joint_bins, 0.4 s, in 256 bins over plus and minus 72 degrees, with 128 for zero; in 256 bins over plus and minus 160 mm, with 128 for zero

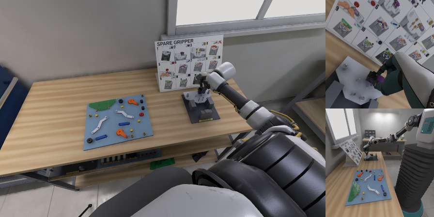R joints 0 53 90 38 -55 26, 446 -555 890, 0 0 -100, 94 -35 0, 6, tips 15 31 124, 16 60 126, 7 45 62, -10 43 56, -22 42 50. Torso joints 400. Base. Head -31 53. Camera 59 -45 1493, 51 -31 -80, -52 -85 0

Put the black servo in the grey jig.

128 128 128 128 128 128 0 128 128 128 128 128 128 128 128 128 128 128 128 128 128 128 128 128 128 128 128 128
